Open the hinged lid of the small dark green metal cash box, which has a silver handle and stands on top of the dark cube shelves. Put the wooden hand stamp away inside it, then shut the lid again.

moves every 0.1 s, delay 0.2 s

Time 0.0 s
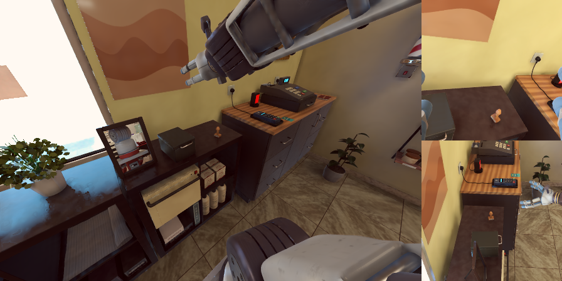C533 R497514378479521595591469527126t518426647i518574647m482574647r482426647e540482230

hold
R499503501499499499500t500504500i500496500m500496500r500504500
R498507502499499496500t500507500i500493500m500493500r500507500
R497513505498498493500t500510500i500491500m500491500r500509500
R496519507496496490500t500510500i500490500m500490500r500510500
R495525509495495487500t500508500i500490500m500490500r500510500
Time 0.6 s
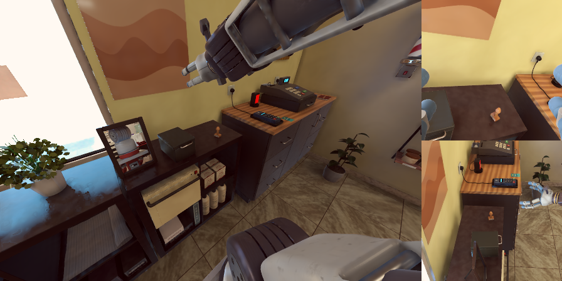C533 R496516378479523595590466528120t518432647i518568647m482568647r482432647e539481231

R494528509494493485500t500506500i500490500m500490500r500510500
R492531508494492484500t500505500i500489500m500489500r500511500
R492531508494492484500t500506500i500489500m500489500r500511500
R492531508494491484500t500507500i500489500m500489500r500511500
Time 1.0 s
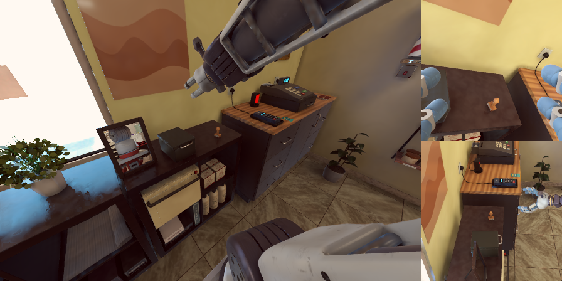C533 R494526381476534591580453538096t518443647i518555647m482555647r482445647e537479237

R493531508494490485500t500507500i500489500m500489500r500511500
R492531506495490485500t500508500i500489500m500489500r500511500
R492531505496489485500t500508500i500489500m500489500r500511500
R492531505496488486500t500509500i500489500m500489500r500511500
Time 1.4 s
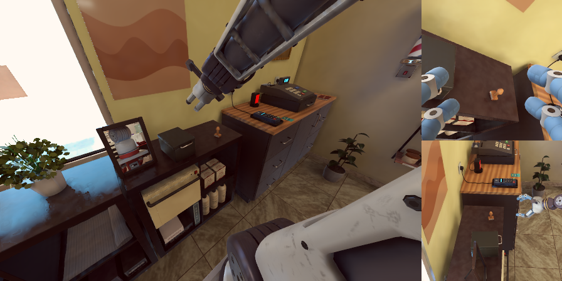C533 R491539384474546585562441551074t518451647i518542647m482542647r482458647e534476246

R492531506496487487500t500508500i500489500m500489500r500511500
R492530505497486488500t500509500i500494500m500494500r500506500e491497525
R491531504498485488500t500510499i500494499m500494499r500506499e491493528
R492531503498484487500t500511500i500496500m500496500r500504500
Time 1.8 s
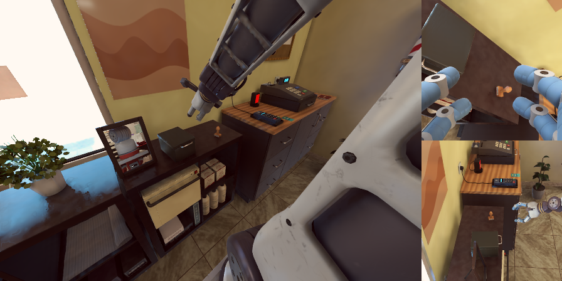C533 R487550386470556577540434563051t518462647i518529647m482529647r482471647e531473255

R488541506498482486500t500501500i500498500m500498500r500502500
R491533504499483488500t500507499i500487497m500487497r500513497
R492529502500484489500t500502500i500499500m500499500r500501500
R491529503500484489500t500505500
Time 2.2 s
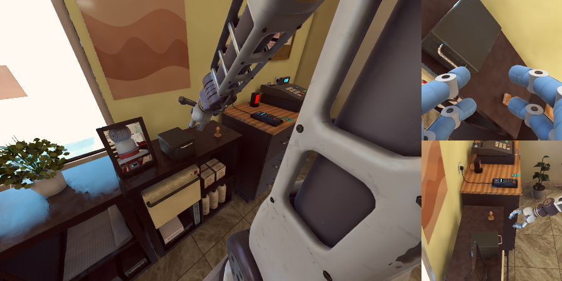C533 R483564387465563569514431571038t518471647i518524647m482524647r482476647e527473267

R491528502501484490500
R492529503501484491500
R492529503502483491500
R492528503503483491500
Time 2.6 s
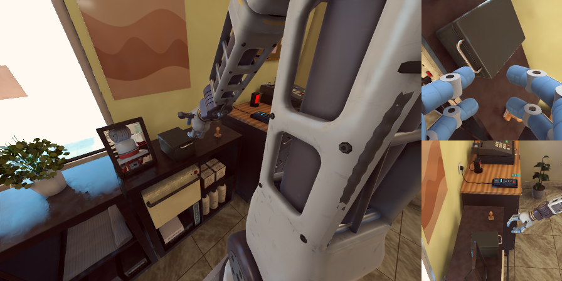C533 R480576388460569561488430571031t518476647i518523647m482523647r482477647e524473278

R493528503504483492500
R494526503504484493500
R495524503504486494500
R496518502504488495500
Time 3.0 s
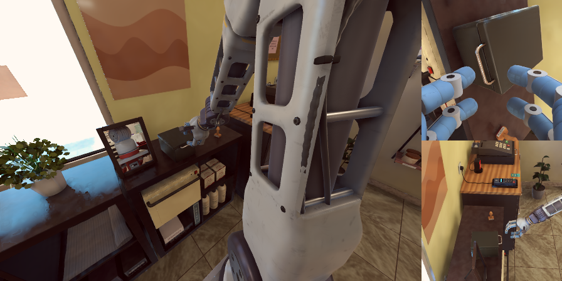C533 R477588389455571554464430562031t518477647i518523647m482523647r482477647e521475290

R497514501503491496500
R498508501502495497500
R499504500501498499500
hold
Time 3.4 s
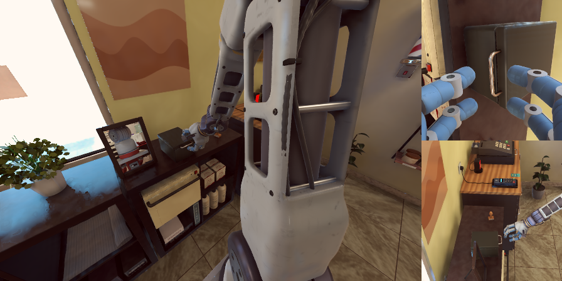C533 R475595390452572550450431552031t518477647i518523647m482523647r482477647e519477300

R500500500
hold
R499501501t500502500i500497500m500497500r500503500
R499505503502500502500t500505500i500495500m500495500r500505500
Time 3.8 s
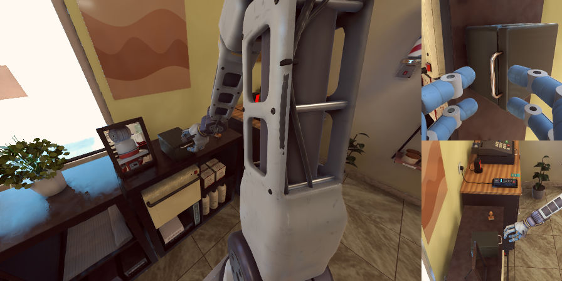C533 R475595390452572550450430552031t518477647i518523647m482523647r482477647e519477300

R498509507503500503500t500505500i500495500m500495500r500505500
R498512510504500504500t500505500i500495500m500494500r500506500
R496512511505500505500t500501500i500498500m500498500r500502500
R496513511505501505500t500508497i500488496m500488496r500512496
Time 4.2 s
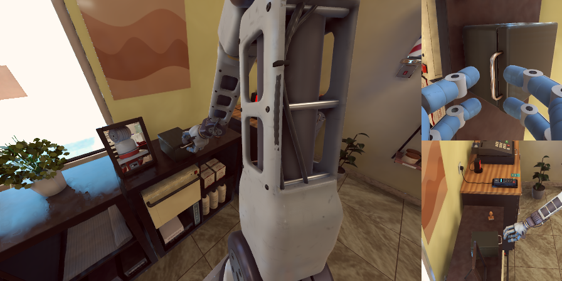C533 R474598392449568552453427549020t518482647i518518647m482518647r482482647e518479306

R494513511505501504500t500502500i500498500m500498500r500502500
R493512510504501503500t500503499i500495498m500495498r500505498
R492511510503500502500t500508497i500487495m500487495r500513495
R493508508t500499501i500502501m500503501r500497501
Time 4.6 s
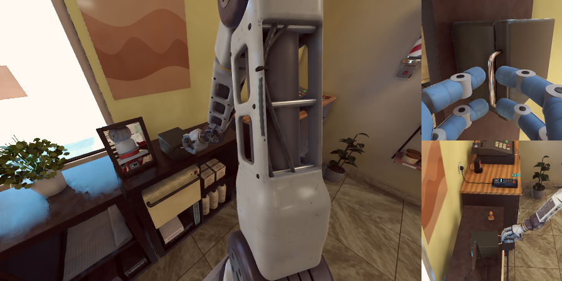C533 R472602396446562557457422545010t518486646i518512645m482512646r482488646e517482313

R494505506501500501500
R496498503500500500500i500510504m500509504r500490504
R498491502499500499500r500496502
R498481501497500498500i500502500r500499500
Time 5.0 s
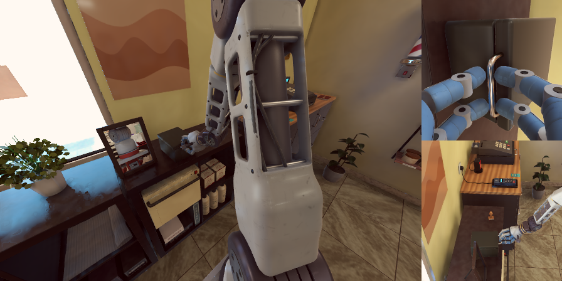C533 R469605399445560558459420544010t518486646i518512646m482513646r482487646e515485318

R497475503496500497500
R494467506496500496500t500503499i500499500m500500499r500502499
R492464508495500496500
R491465509495500495500
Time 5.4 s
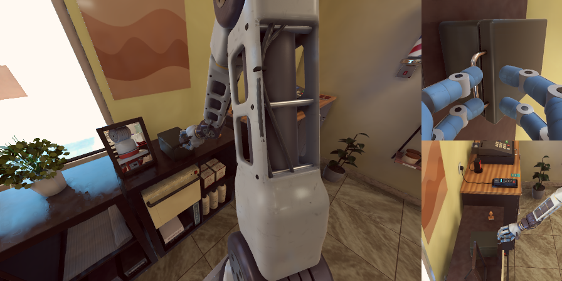C533 R468597400447564556456423547015t518484647i518515646m482515647r482484647e515482313

R491468510495500495500
R490471511496500496500
R488472513495500496500
R486473515495500496500
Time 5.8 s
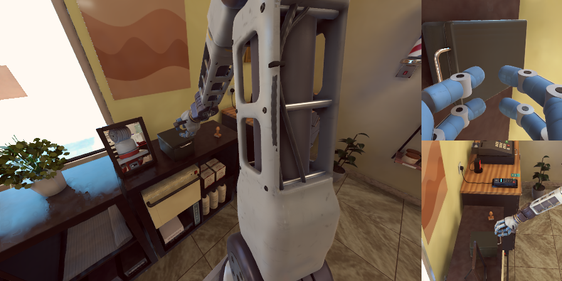C533 R464582405452571551451430552013t518486646i518515647m482515646r482485646e516478303

R485473517495500495500
R481472521494500495500
R476470526494500494500
R473472530494500494500
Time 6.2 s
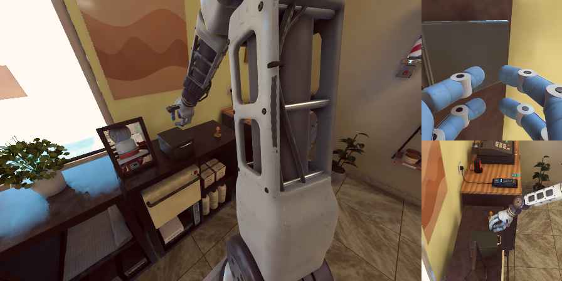C533 R459572410456577547447436555013t518486646i518515647m482515646r482485646e515478303

R471475531494500494500
R470481534493501494500
R467485535493501494500t500499500
R466490536494500494500
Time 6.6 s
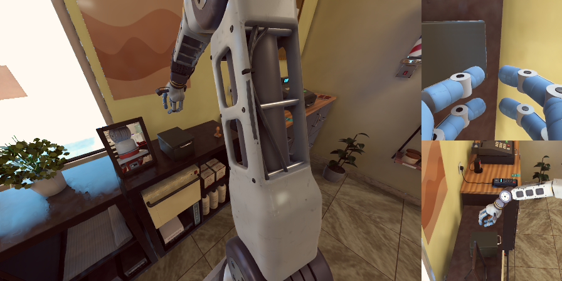C533 R446561424463585538442447562013t518486646i518515647m482515646r482485646e506485316

R466493536495500494500
R470497533495500495500
R474500528496500496500
R481501521497500497500
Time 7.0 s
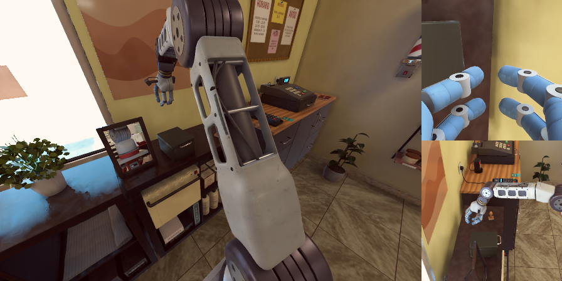C533 R433558437471591530438458566014t518485646i518515647m482515646r482485646e494500334

R486502514498500498500
R493501507
R497500503
hold
